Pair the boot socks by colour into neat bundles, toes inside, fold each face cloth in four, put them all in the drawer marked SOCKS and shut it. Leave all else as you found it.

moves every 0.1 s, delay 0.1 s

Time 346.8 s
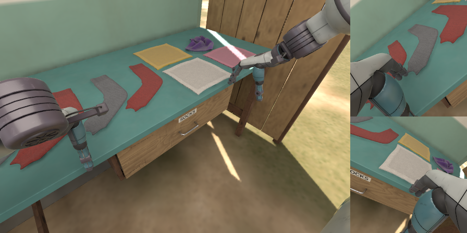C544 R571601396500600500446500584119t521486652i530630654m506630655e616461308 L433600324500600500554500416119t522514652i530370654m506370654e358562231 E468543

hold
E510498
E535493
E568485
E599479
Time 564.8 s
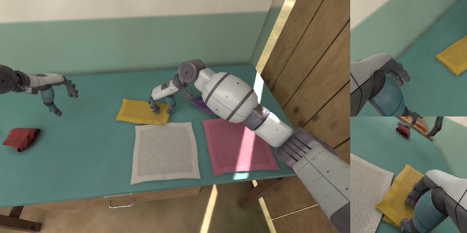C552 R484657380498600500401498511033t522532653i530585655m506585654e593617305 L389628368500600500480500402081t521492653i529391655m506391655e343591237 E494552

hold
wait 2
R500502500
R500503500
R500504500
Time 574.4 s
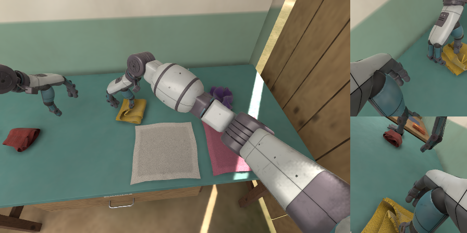C552 R437653385498600500401498511050t521523653i530593654m506593655e553612318 L389628368500600500480500402081t521492653i529391655m506391655e343591237 E494552

hold
R494499501t500503500i500497500m500496500
R487498502t500505500i500496500m500495500
R480493502i500496500
R477489502i500499500m500499500
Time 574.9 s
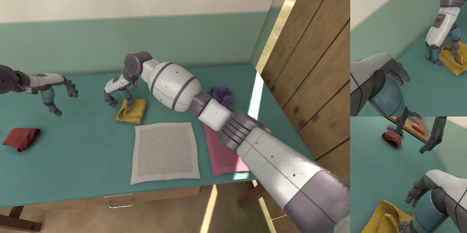C552 R432651386498600500401498511042t521527653i530590654m506589654e548611319 L389628367500600500480500402081t521492653i529391655m506391655e343591237 E494552

R480482502t501508499i500496499m500498499
R487476501500502500500t500499500i500501500m500499500e493488509
R499471500500505500500t500504500i500497500m500498500
R510471498500508500500t499497501i500501501m500501501
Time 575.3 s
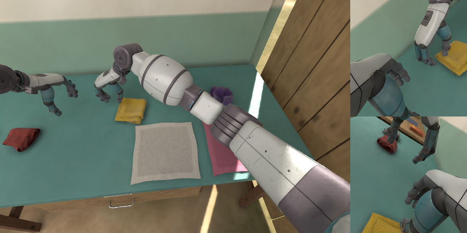C552 R427642386499600500401499515038t522530653i530588654m506587654e545606322 L389628367500600500480500402081t521492653i529391655m506391655e343591237 E494552

R518473497500509499500m500501500
R521479496500509499500t500497500
R520487496499509499500
R519496496499509500500
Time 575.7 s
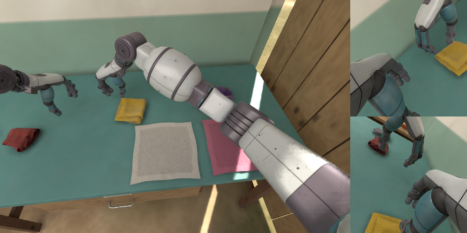C552 R435632385500600500404500528040t521528653i530588655m506588654e553606322 L389628367500600500480500402081t521492653i529391655m506391655e343591237 E494552

R519500496500510500500
R519500496500510500500
R520500495499510499500
R520500495499510499500
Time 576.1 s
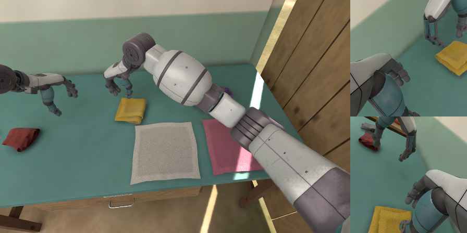C552 R443632383500600500409500542041t521528653i530588655m506588654e561610319 L389628367500600500480500402081t521492653i529391655m506391655e343591237 E494552

R520501495500510500500
R520501495500510500500
R521500495500510499500
R520500494499510499500
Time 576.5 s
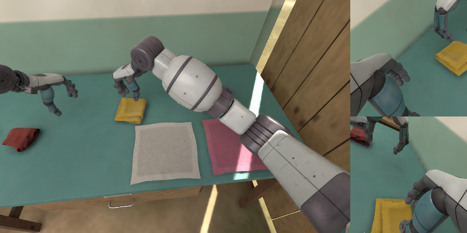C552 R452632381500600500417500555041t521528653i530588655m506588654e569613316 L389628367500600500480500402081t521492653i529391655m506391655e343591237 E494552

R521501493499510500500
R521501493500510500500
R522501493500510499500
R522500493500510499500
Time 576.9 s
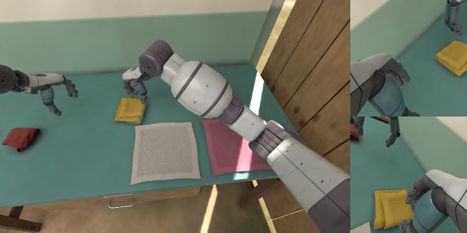C552 R460633378500600499425500566041t521528653i530588655m506588654e575616312 L389628367500600500480500402081t521492653i529391655m506391655e343591237 E494552

R522501493499510499500e517503492
R523502493499510499500
R523501493500510500500
R523502492500510500500
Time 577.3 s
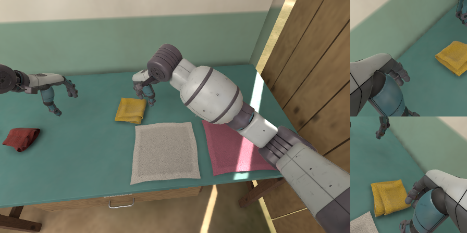C552 R471633375500600499437501578041t521528653i530588655m506588654e584619307 L389628367500600500480500402081t521492653i529391655m506391655e343591237 E494552

R523502491500510499500
R524501491499510499500
R524502491499510499500
R525502491500510499500
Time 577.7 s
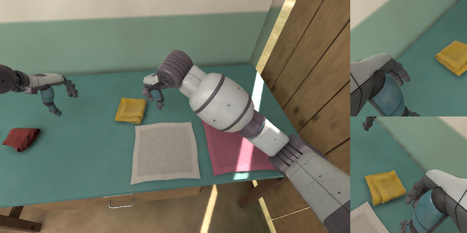C552 R481634371500600498449502586041t521528653i530588655m506588654e591621302 L389628367500600500480500402081t521492653i529391655m506391655e343591237 E494552

R525502490500510499500
R526502491500510500500
R526503490499510500500
R526503490499510499500e517501488
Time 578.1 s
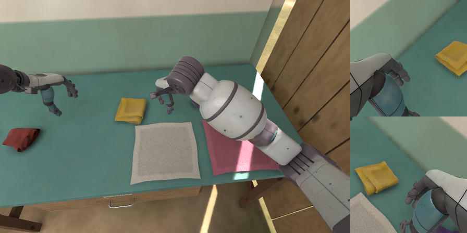C552 R492635367500600498463502593041t521528653i530588655m506588654e598624296 L389628367500600500480500402081t521492653i529391655m506391655e343591237 E494552

R524502491500509499500e516500490
R520502493500508499500
R514503493499505499500
R509501496500503499500
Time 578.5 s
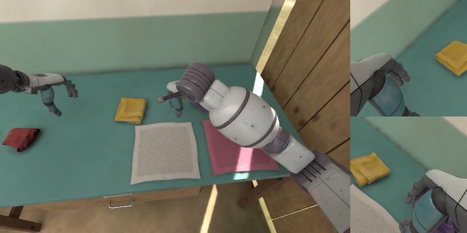C552 R501635364500600497474503596041t521527653i530588655m506588654e603624291 L389628367500600500480500402081t521492653i529391655m506391655e343591237 E494552

R505500498500502500500
hold
hold
hold
B496500500
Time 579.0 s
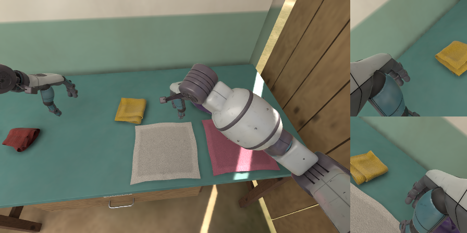C552 R502635363500600497475503597041t521527653i530588655m506588654e604624290 L389628367500600500480500402081t521492653i529391655m506391655e343591237 E494552

B484500500
B468500499
B455500498
B449500498
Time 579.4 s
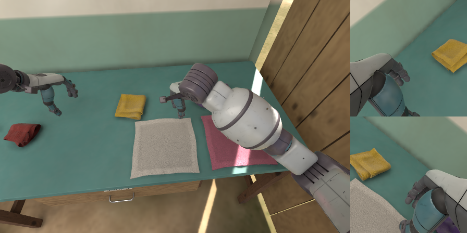C553 R502636362500600496475504597041t521528653i530588655m506588654e604624291 L389629367500600499480499402081t521492653i529391655m506391655e343590237 E494552

B451500499
B462500499
B479501499
hold
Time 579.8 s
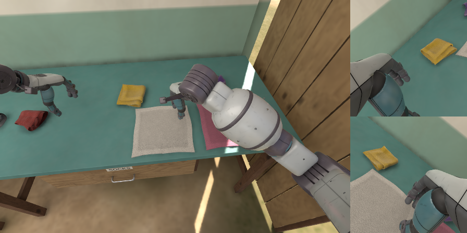C552 R502635364500600498475502597041t521527653i530588655m506588654e604625293 L389627368500600501480501402081t521492653i529391655m506391655e342591239 E494552

hold
hold
hold
hold
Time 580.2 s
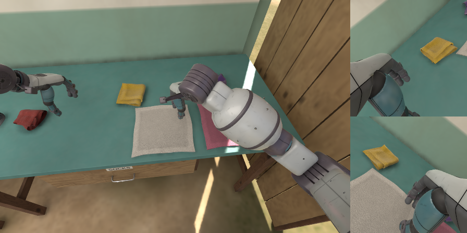C553 R502636363500600497475503597041t521527653i530588655m506588654e604624290 L389628367500600500480500402081t521492653i529391655m506391655e343591236 E494552

hold
hold
hold
hold
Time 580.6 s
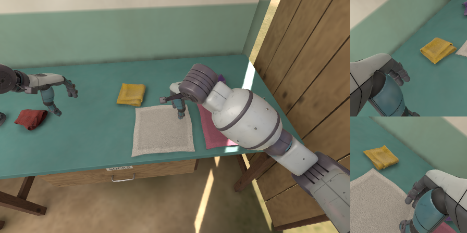C552 R502636363500600497475503597041t521527653i530588655m506588654e604624290 L389628367500600500480500402081t521492653i529391655m506391655e343591236 E494552

hold
R501499501t500502500i500498500m500499500 L507499500t500497500i500501500m500502500
R502500504t500501500i500499500m501500500 L516500502t500494500i500505500m500505500
R504501507500499500500t500506499i500496499m500498499 L526501505500499500500t500490500i500508500m500508500
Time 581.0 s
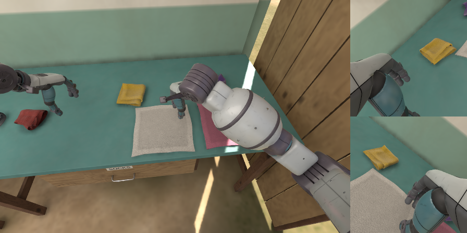C552 R502635364500600497475503597040t521528653i530588655m506588654e604624291 L391628368500600500480500402079t521491653i529392655m506392655e343591237 E494552

R505501510500498500500t500501500i500498500m500499500 L534502506499499500500t500489500i500510500m500510500
R506500511t500501500m499500500 L538501506499499501500t500489500i500511500m500511500
R505500510500499500500t500506499i500495499m500498500 L537501506t500490500i500511500m500511500
R504501510500499500500t500500501i500499500m500499500 L536502506500499500500t500491500i500511500m500511500
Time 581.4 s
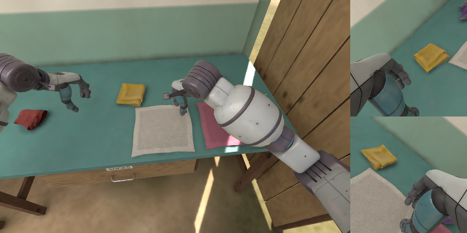C552 R505636368501600497473503596034t522531653i530584654m505587654e605623291 L407629370500600499481499402051t521477653i529406655m506406655e349598246 E494552

R504501510500498500500t500501500i500499500 L535502507t500492500i500505500m500505500
R504501511t500505499i500497500m500498500 L535504507499499500500t500499500i500506500m500505500
R504501511500499500500t500499500i500501500m500499500 L536503507t500498500m500504500
R503502510500498500500 L536504507500499500500t500502500i501501500m500501500
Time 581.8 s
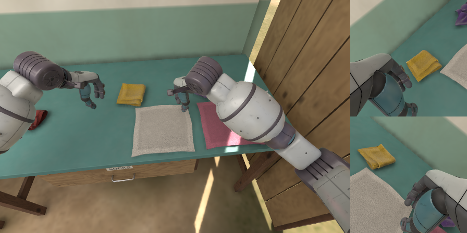C552 R506636373501600497471503596028t522535652i530581654m506585654e606621293 L422630373500600498483498402038t522472653i529414655m506414655e357605255 E494552

R502502510 L534504507500499500500t500496499i500503499m500501499
R502502511500499500500 L533504506499499500500t499500500i500501500m500501500
R501502511500499500500 L533505506t500501500m500501500
R501503511500499500500 L533506507500499501500t500496500i500503500m500502500
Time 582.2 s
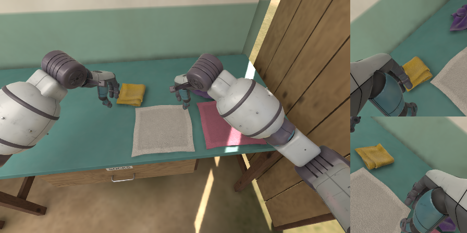C552 R507637377501600497469504595033t521532653i530584654m506585654e606620294 L436632376500600497484497401035t521471653i530416655m506415654e366610263 E494552

R501504511500498501500 L533507508t501488498i500508498m500504499
R501505511 L532509507t501486498i500508498m500505499
R501507511501499500500 L532513507t500502501i500496501m500499501e520509514
R499509511501499500500 L531516507m500497501e520509513
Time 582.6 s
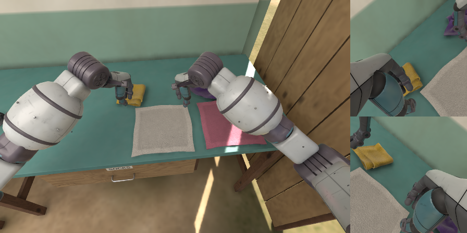C552 R507639381501600497468504595033t521532653i530584654m506585654e605620295 L448635379499600497485497401019t522460651i530423653m506419654e373614269 E494552

R500511511500499500500 L529518508e521510511
R500512510500499500500 L526518507i500498500e520511509
R500510509 L522515506e517509507
R500508506 L516512504e512507504
